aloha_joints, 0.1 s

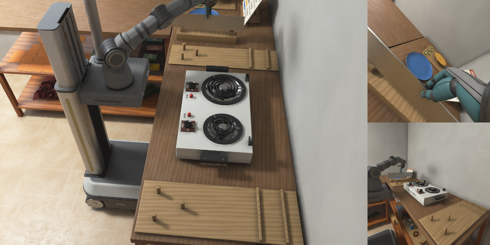R joints -27 59 39 44 -9 54 -43, 457 476 155, 1 1 -100, 5 100 1, 0, tips 13 35 105, 18 46 107, 3 46 105. Torso joints 551. Base. Camera 483 -1195 1140, -6 67 -74, 100 9 0
[-0.472, 1.034, 0.687, 0.768, -0.157, 0.950, -0.744, 0.00, 0.013, 0.035, 0.105, 0.018, 0.046, 0.107, 0.003, 0.046, 0.105, 0.551, 0.000, 0.000, 0.000]

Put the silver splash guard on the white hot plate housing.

[-0.474, 1.029, 0.687, 0.760, -0.156, 0.962, -0.742, 0.00, 0.015, 0.052, 0.097, 0.017, 0.036, 0.103, 0.004, 0.041, 0.102, 0.551, 0.000, 0.000, 0.000]
